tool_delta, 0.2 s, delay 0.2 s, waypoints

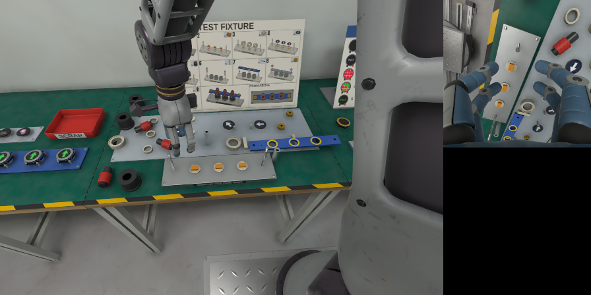R -114 405 352, -5 100 -5, -41 2 91, 52, tips 18 -34 147, 18 34 147, -18 34 147, -18 -34 147. Base. Head -4 51. Camera 546, 0 78 63, 100 0 0

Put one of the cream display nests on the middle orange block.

R576578496500496475501t500500500i500501500m500501500r500499500 B500500500
